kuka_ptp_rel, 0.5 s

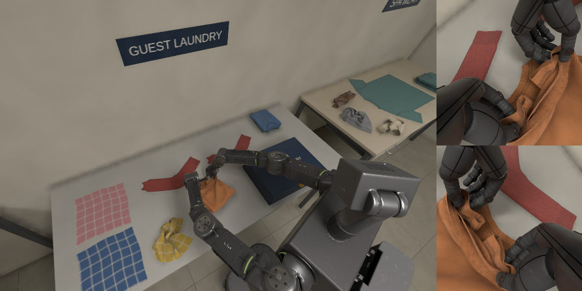R joints 64 8 -80 37 76 -55 8, 619 -59 49, -38 3 -92, 86 37 -35, 7, tips 13 32 103, 17 52 105, 3 51 105, -11 48 102, -23 51 92. L joints 62 7 -75 37 72 -56 9, 618 52 49, -37 -3 -93, -87 36 34, 1, tips 13 -37 102, 18 -51 105, 3 -50 104, -10 -48 103, -23 -50 92. Torso joints 810. Base. Camera 181 386 1116, 43 -47 -77, -69 -72 5

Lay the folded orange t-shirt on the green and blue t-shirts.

R: PTP_REL {A1 0.43, A2 -1.26, A3 1.90, A4 -3.72, A5 0.38, A6 3.89, A7 -3.93}
R: GRIP(8.3)
R: SET_ring({ring_x 0.0, ring_y -2.0, ring_z 0.0})
R: SET_little({little_x 0.0, little_y -0.9, little_z 0.0})
L: PTP_REL {A1 0.59, A2 -1.15, A3 1.78, A4 -3.57, A5 0.35, A6 4.04, A7 -3.82}
L: GRIP(6.9)
L: SET_thumb({thumb_x 0.2, thumb_y 2.7, thumb_z 1.2})
L: SET_index({index_x 0.1, index_y -1.2, index_z 1.2})
L: SET_ring({ring_x 0.0, ring_y 0.9, ring_z 0.0})
L: SET_little({little_x 0.0, little_y 1.1, little_z 0.0})
